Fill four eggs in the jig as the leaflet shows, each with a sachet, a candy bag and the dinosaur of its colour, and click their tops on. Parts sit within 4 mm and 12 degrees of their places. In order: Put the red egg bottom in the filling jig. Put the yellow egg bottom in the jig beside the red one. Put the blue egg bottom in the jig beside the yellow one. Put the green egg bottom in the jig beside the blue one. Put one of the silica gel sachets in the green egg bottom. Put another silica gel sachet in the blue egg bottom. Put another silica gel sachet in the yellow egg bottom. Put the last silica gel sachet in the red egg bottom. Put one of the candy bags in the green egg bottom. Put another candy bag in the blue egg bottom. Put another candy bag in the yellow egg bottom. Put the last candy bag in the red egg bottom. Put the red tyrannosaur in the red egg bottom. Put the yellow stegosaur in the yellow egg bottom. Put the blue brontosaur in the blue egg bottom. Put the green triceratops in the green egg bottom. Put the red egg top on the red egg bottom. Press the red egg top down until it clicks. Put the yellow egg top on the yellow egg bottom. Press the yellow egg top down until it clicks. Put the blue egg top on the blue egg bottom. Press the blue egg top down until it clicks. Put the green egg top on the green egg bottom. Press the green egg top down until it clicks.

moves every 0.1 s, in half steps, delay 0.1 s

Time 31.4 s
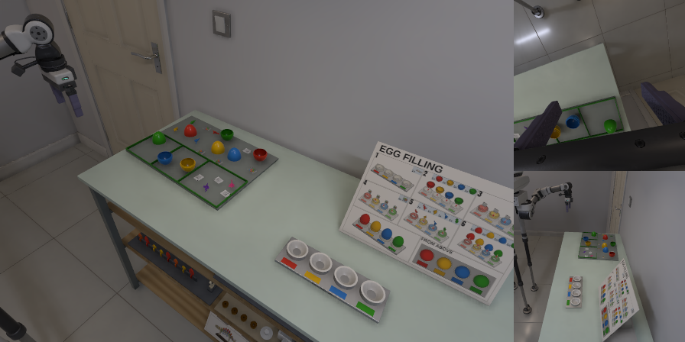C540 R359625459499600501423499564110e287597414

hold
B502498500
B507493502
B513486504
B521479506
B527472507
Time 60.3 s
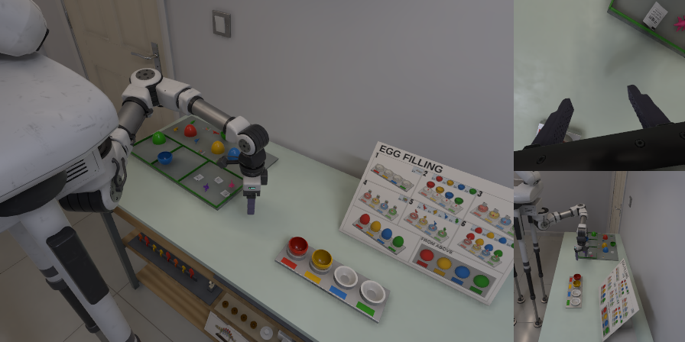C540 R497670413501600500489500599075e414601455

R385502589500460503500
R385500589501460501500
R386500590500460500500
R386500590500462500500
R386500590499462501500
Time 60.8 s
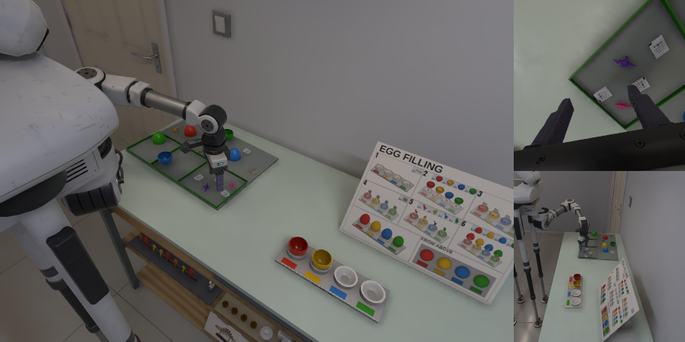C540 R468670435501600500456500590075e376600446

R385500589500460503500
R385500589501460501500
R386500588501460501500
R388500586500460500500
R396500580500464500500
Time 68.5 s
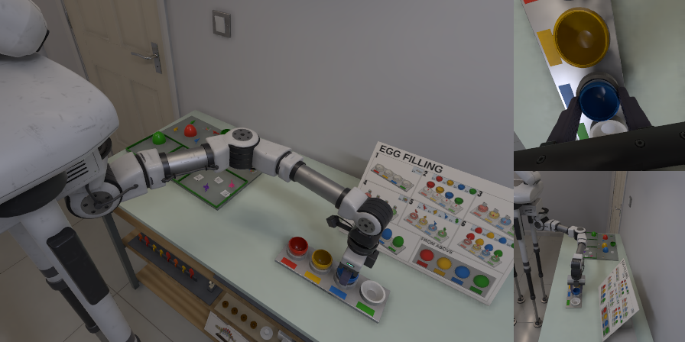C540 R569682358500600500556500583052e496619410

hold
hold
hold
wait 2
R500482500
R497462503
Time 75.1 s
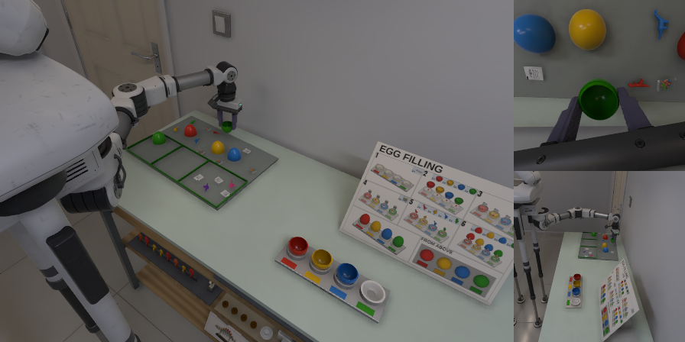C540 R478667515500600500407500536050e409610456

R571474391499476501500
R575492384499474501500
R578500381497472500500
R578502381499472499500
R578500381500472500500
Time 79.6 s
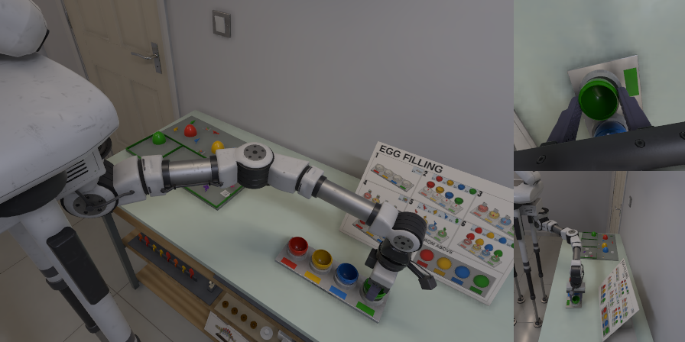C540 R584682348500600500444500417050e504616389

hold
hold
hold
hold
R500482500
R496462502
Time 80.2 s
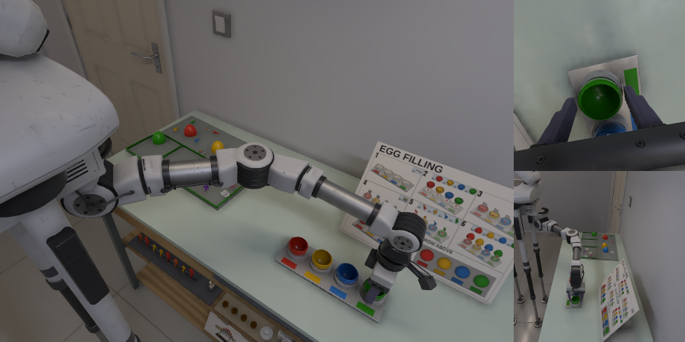C540 R584681348500600500444500417066e504615389

R481442515
R460438534500502500475
R432458562500504500500
R409484581500506500500
R395500590499506501500
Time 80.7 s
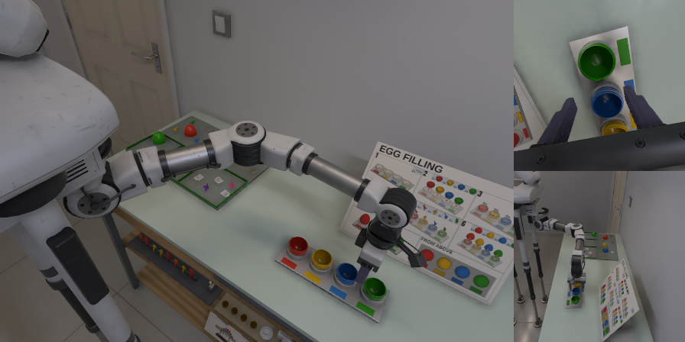C540 R571670359501600501442501419066e496607409

R392500590499506501500
R393500589500506503500
R393502592500506503500
R393502592500506503500
R393502592500506500500
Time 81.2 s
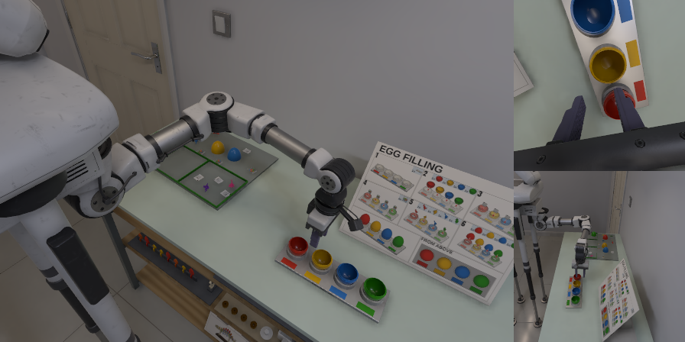C540 R544670382500600500438500422041e473604436

R392500590500506500500e383500576
R392500590500506503500
R393502592500506503500
R393502592500506503500
R393502592499506501500
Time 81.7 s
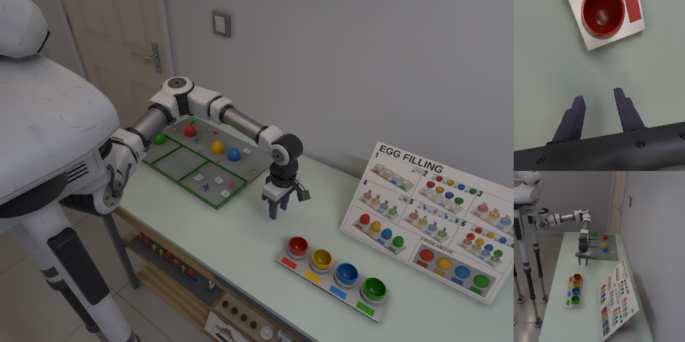C540 R518670404500600500434500425041e442604452

R393500592499506501500
R392500590500506500500
R393500589501506501500
R403502582501506501500
R415502571
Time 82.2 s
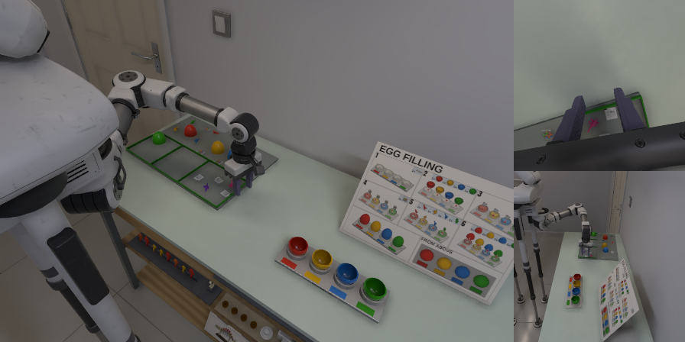C540 R491670426501600500430501429041e406604455

R436500552499504501500
R457498536
R479500519
R493500507501500501500
hold
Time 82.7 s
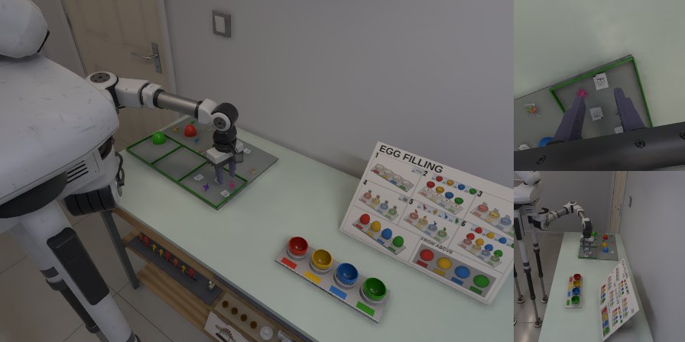C540 R482670434500600500428500430041e394604453

R501500499
hold
R500510500500500500495
R497526500
R496548499
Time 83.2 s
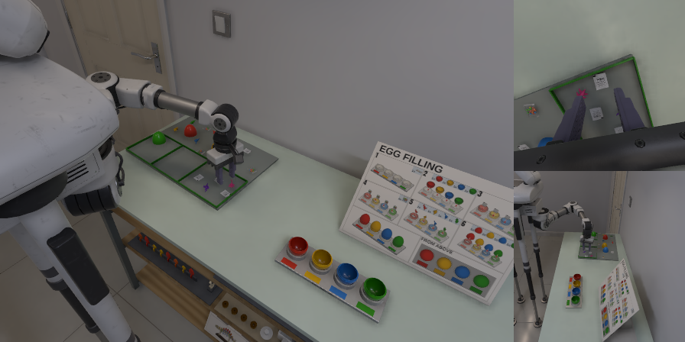C540 R482672434500600500428500430040e394605453

R494568500e502538504
R497568500e504540504
R500554500e502532504
R500532500
R500514500
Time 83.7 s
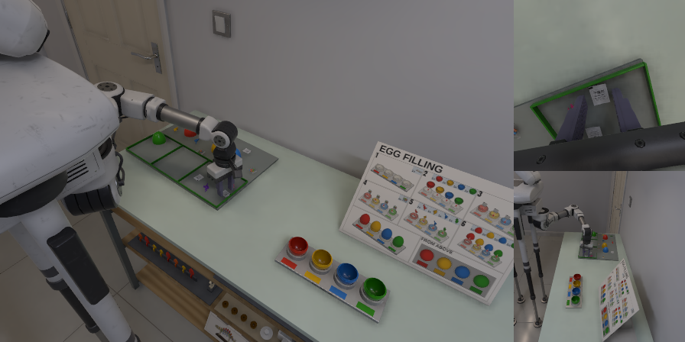C540 R481686434500600500428500430036e395612454

hold
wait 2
R500500500
R500502500
R500506500
R500506500
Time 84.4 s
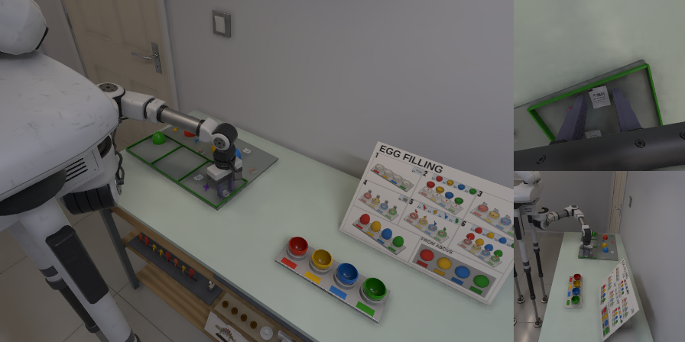C540 R481687434500600500428500430036e395613454

R500506500
R499506501
R500500500
hold
hold
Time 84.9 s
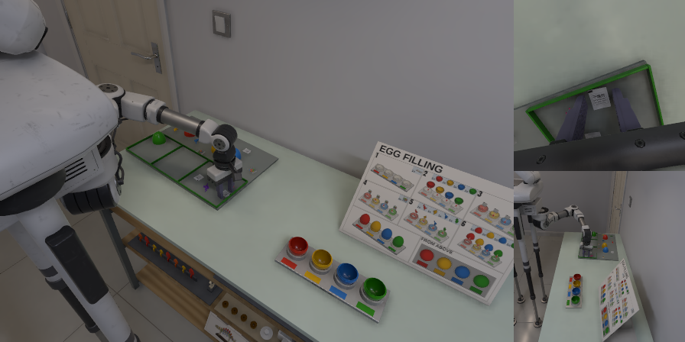C540 R481687434500600500428500430036e395613454

hold
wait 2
R499500501
R499498501500500500485
hold
hold
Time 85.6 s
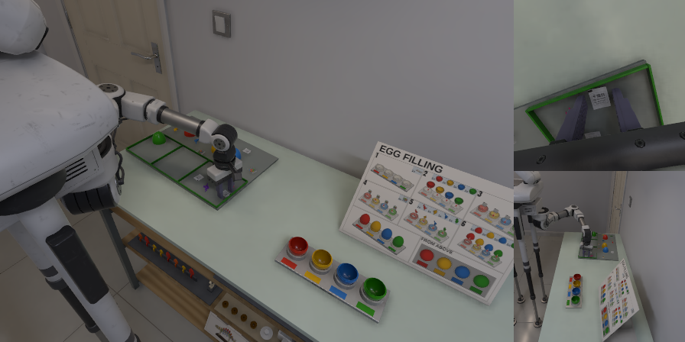C540 R481687434500600500428500430036e394613454

hold
hold
hold
hold
hold
R500482500
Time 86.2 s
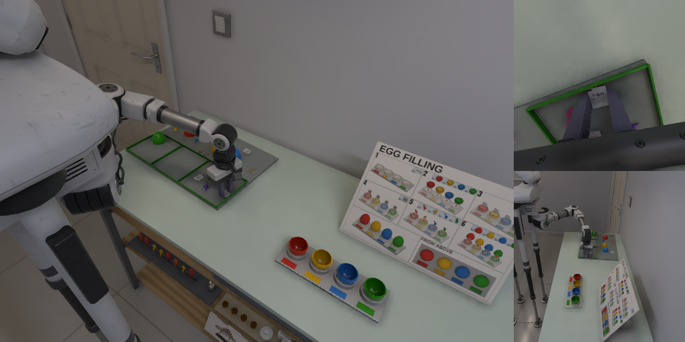C540 R481687434500600500428500430024e394613454

R501460499
R508428491
R522412480500498500500
R555430453500496500500
R587462429500496500500
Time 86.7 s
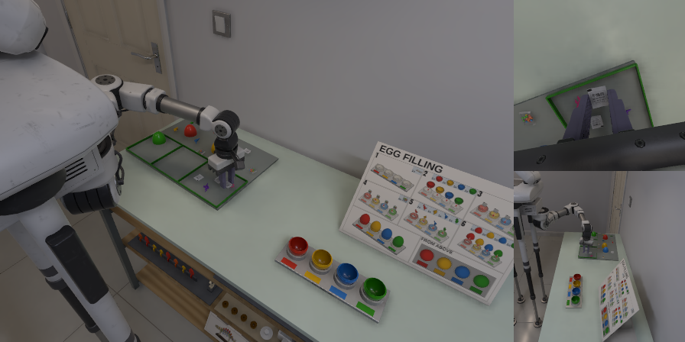C540 R486671430500600500430500429024e399605455

R607488411500496500500
R610496408500494500500
R609500408500494500500
R608500410499494499500
R608500410500494497500e639508467
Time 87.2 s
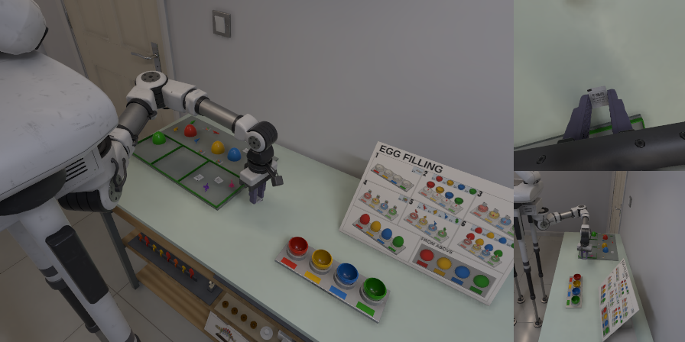C540 R512670408499600500433499426024e436603454

R608500410500494497500
R608500410500494497500
R608500410499494499500
R608500410500494500500
R608500410500494500500
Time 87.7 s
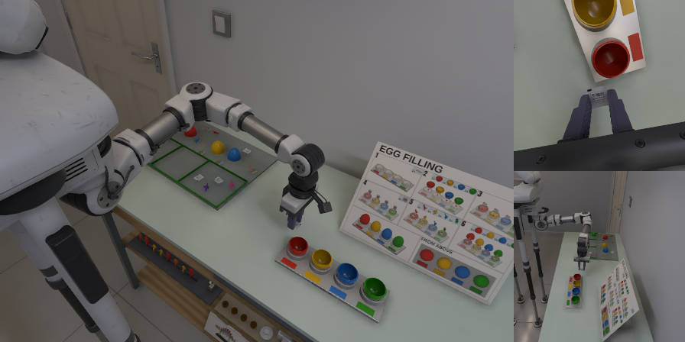C540 R540670385499600500437499422024e469604439

R607498411500494497500
R607498411500494497500
R608500412500494497500
R608500412501494499500
R603500415501494499500
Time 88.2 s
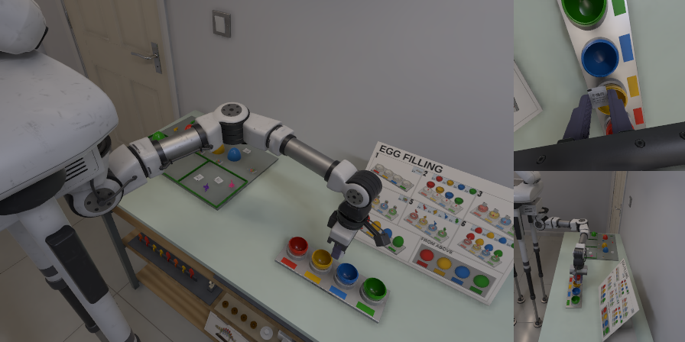C540 R567670362499600500441500419024e493607413

R594502421500494497500
R575514442
R554526460499498499500
R531536482
R513536495501498499510
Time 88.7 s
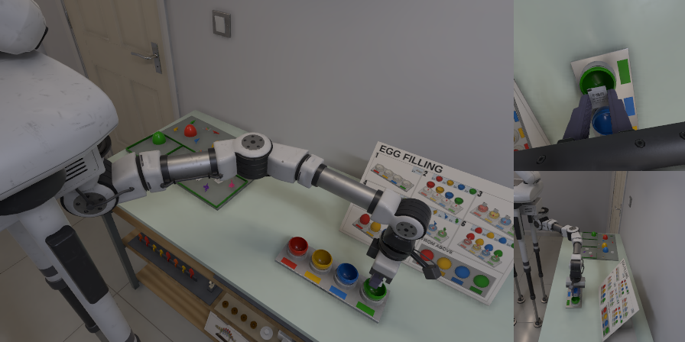C540 R584674348499600500444499417024e504611390

R503524503501500499508
R500510500
hold
hold
hold
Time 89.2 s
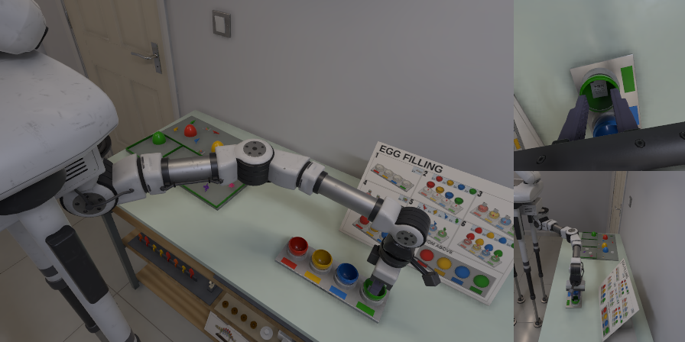C540 R584677348500600500444500417032e504613389

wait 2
R500482500
R494464506500500500510
R472458526
R445470552500502500500
R420484578500504500500
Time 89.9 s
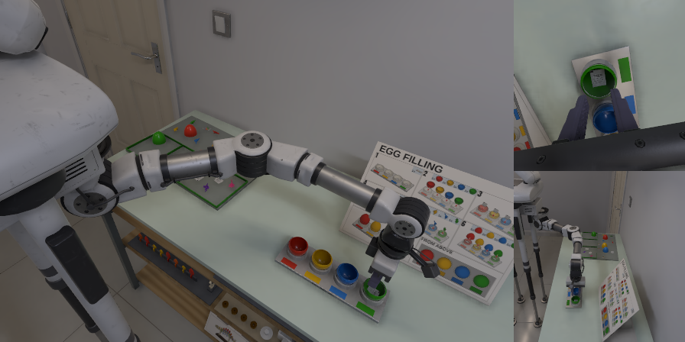C540 R579670353500600500443500417040e501608398

R406494590500506500500
R399500597499506501500
R396500597499506501500
R396502597500506503500e405494608
R396502594500506503500e402500597
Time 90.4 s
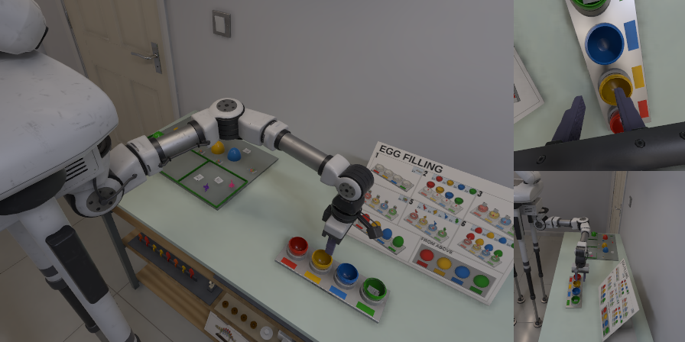C540 R554669376501600500439500421042e481605429

R398502596500506503500
R396500597501506501500
R395500599501506501500
R396500597499506501500
R396502597499506501500
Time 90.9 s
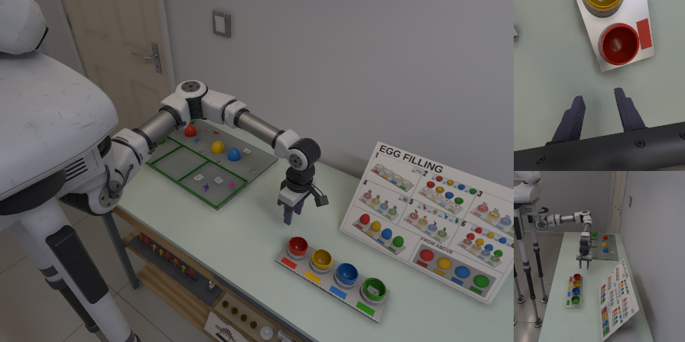C540 R528669400501600500435500424042e453604449

R396502597499506501500
R395500596501506501500
R395500596501506501500
R396500597501506501500
R398500596499504501500
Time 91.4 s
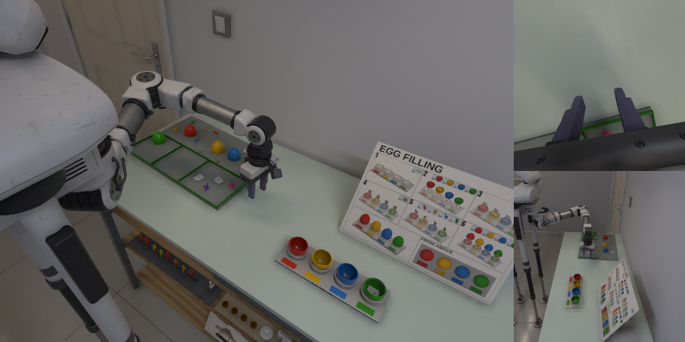C540 R502670424501600500431501427042e418603456

R396500594499504501500e371508490
R398502593499506501500e375512483
R406502587501506501500
R417500576501504501500
R439500555501504501500
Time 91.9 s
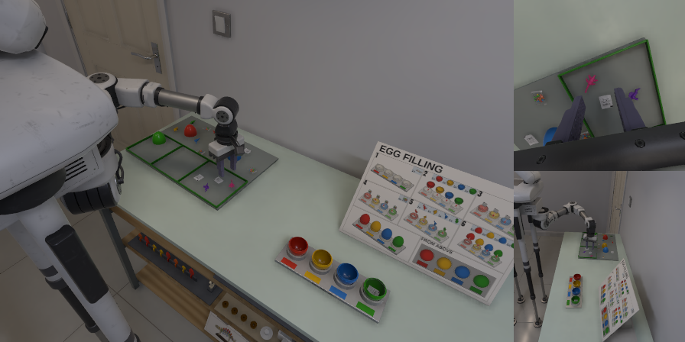C540 R478670446500600500428500430042e388605452

R458500538
R481500517
R493500507
R500500500
hold
hold
